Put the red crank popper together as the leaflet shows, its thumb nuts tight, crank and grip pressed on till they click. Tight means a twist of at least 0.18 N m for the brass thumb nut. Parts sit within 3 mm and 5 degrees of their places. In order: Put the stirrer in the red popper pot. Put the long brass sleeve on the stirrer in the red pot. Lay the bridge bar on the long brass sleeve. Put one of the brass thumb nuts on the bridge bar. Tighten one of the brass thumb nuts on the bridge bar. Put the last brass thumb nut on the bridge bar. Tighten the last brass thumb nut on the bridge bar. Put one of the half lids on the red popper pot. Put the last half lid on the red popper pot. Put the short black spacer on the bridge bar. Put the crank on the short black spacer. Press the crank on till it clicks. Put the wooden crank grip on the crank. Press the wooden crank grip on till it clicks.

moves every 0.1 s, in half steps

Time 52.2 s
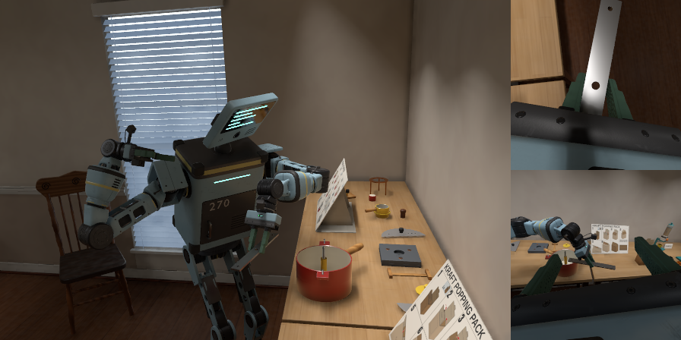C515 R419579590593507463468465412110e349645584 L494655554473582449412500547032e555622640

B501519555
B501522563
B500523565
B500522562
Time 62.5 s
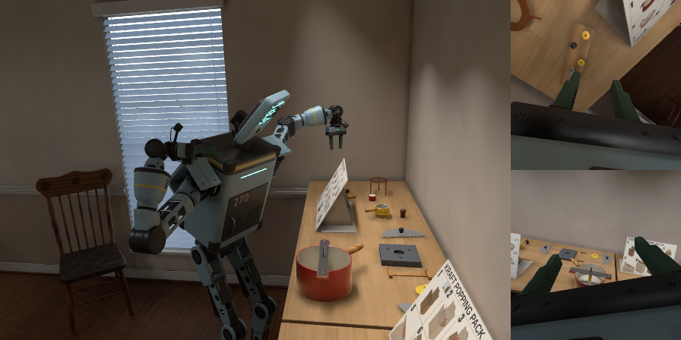C515 R463579594599508492496464407110e400645567 L609636834500600496405499469046e537597813

L521550583507494502500
L516578556506496500500
L510600528
L507608509
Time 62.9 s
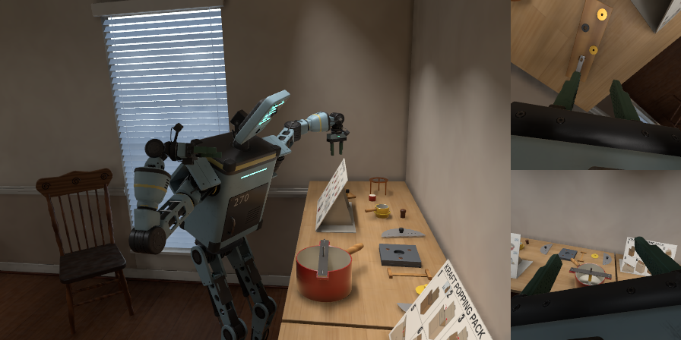C515 R463579594599508492496464407110e400645567 L612652847500600500406500467046e544604812

L504608501e495542512
L501608498
L503608497
L501604498
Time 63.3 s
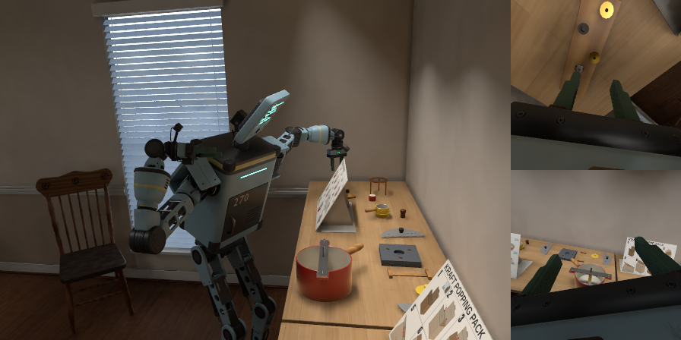C515 R463579594599508492496464407110e400645567 L612673847500600500406500467046e544612814

L501596498
L500580500
L500562500
L500534500
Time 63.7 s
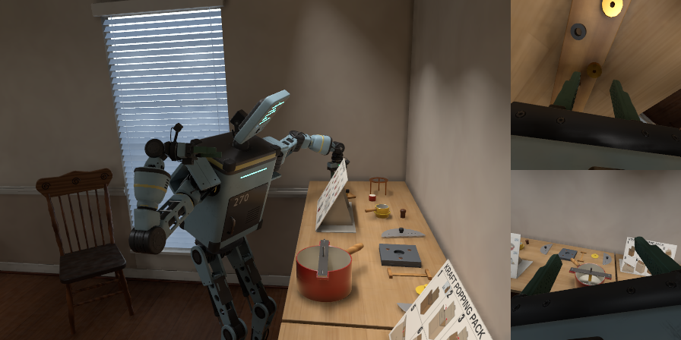C515 R463579594599508492496464407110e400645567 L612694847500600500406500467046e547618813

hold
hold
hold
L501522504
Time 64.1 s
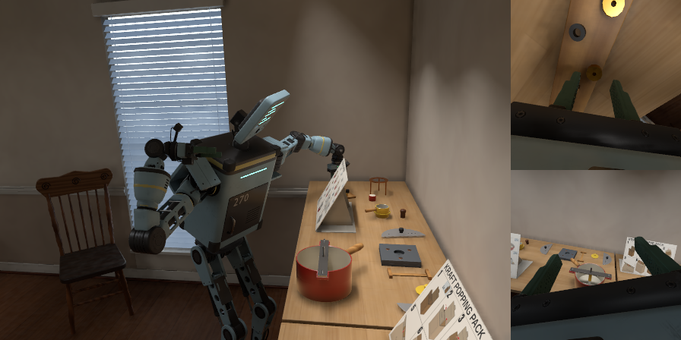C515 R463579594599508492496464407110e400645567 L612695847500600500406500467046e547618813

L504544505e512524492
L505548503
L502538501
L500520500
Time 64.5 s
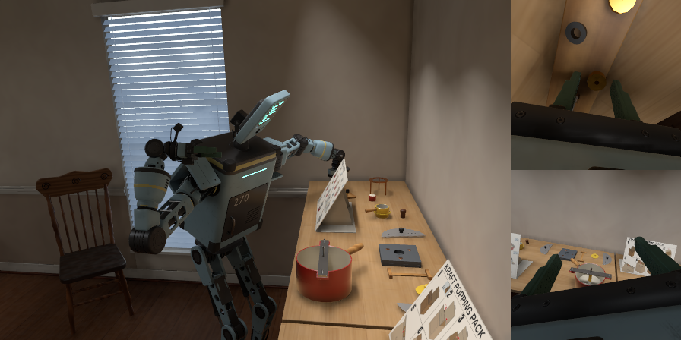C515 R463579594599508492496464407110e400645567 L613705848500600500406500467046e551623811

hold
hold
hold
L498500501500500500460
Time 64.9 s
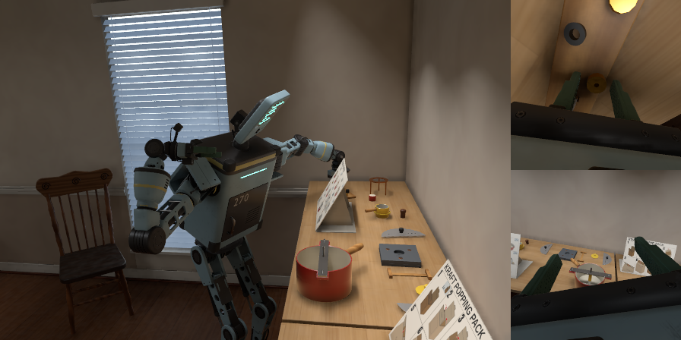C515 R463579594599508492496464407110e400645567 L613705848500600500406500467046e551623811

L498500501500500500460
L500500500500500500464
hold
L500496500
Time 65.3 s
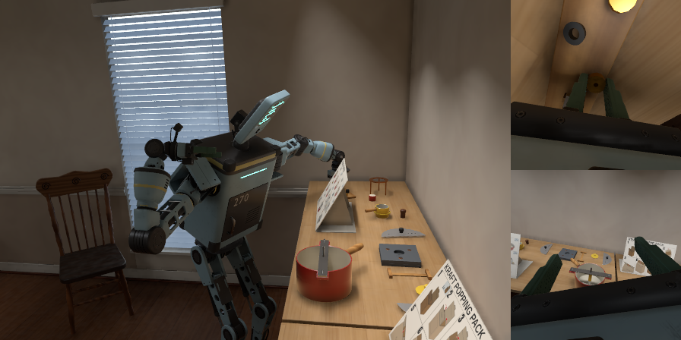C515 R463579594599508492496464407110e400645567 L613705848500600500406500467025e551623811

L500482500
L500466500
L500460500
L500464500
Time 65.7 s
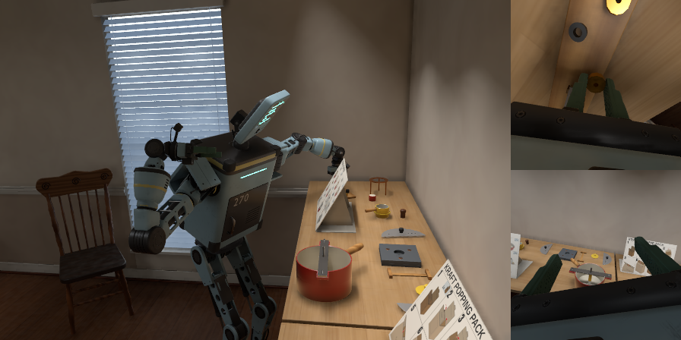C515 R463579594599508492496464407110e400645567 L613698848500600500406500467025e549620812

L498480501
hold
L502500499
hold
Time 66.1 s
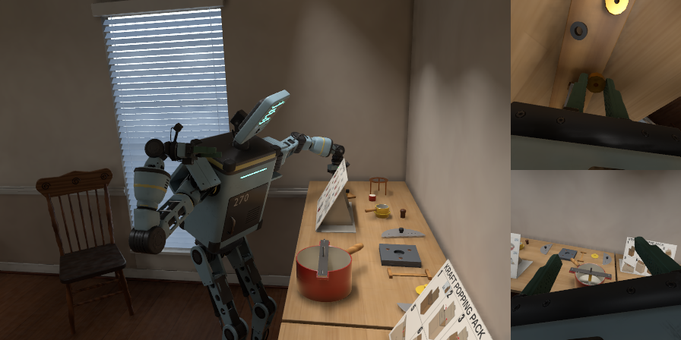C515 R463579594599508492496464407110e400645567 L613697848500600500406500467025e548619813

hold
B502496507
B505488518
B508480531
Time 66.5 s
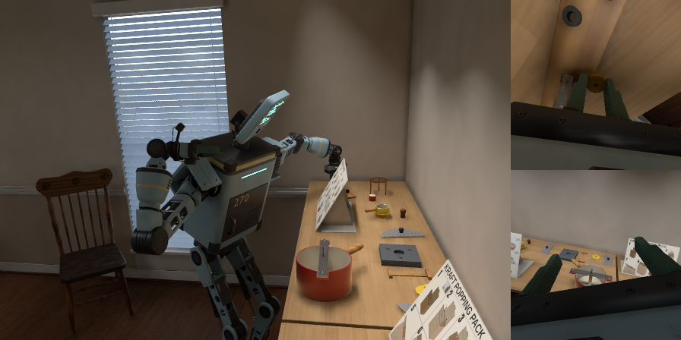C515 R466579592600508496499464407110e402645563 L606697850500600500407499463025e545619812

B511475540
B513471547
B514470549
B513471547
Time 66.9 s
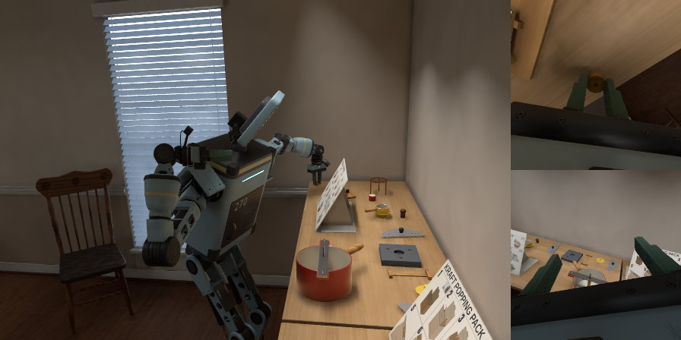C515 R477579579599508510512464407110e417645543 L579696855500600500413500450025e525619809

B511474541
L500500500 B509480532
B506487521
hold
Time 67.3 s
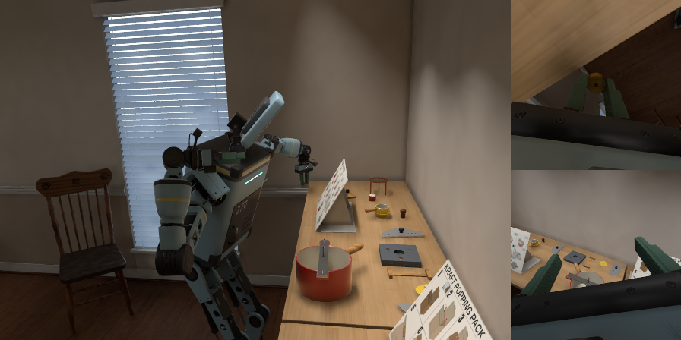C515 R484579571598508519520465409110e430645529 L563696856500600500418500443025e510619805

hold
hold
hold
hold
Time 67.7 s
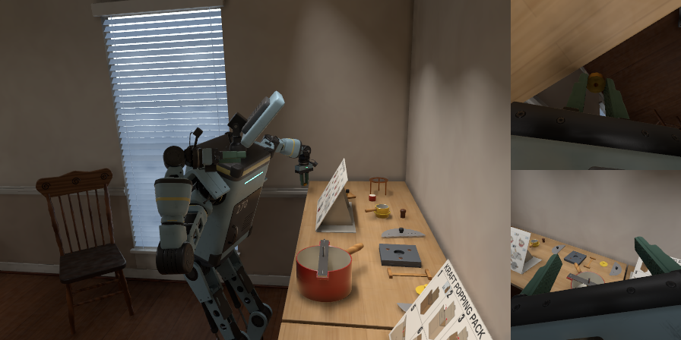C515 R484579573598508518520464409110e431645529 L563697857500600500418500443025e510619805

hold
hold
hold
hold
